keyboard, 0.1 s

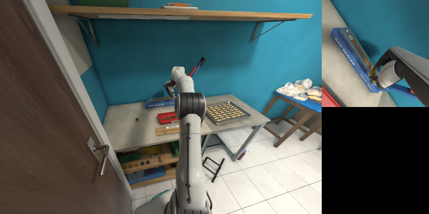R 96 501 870, 23 97 12, -48 0 88, 10, tips 22 44 176, 22 85 178, 9 64 88, -15 61 79, -31 59 72. Camera 1423, 0 59 81, 100 0 0

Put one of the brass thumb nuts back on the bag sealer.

> d9 r6 w10 e4 x10
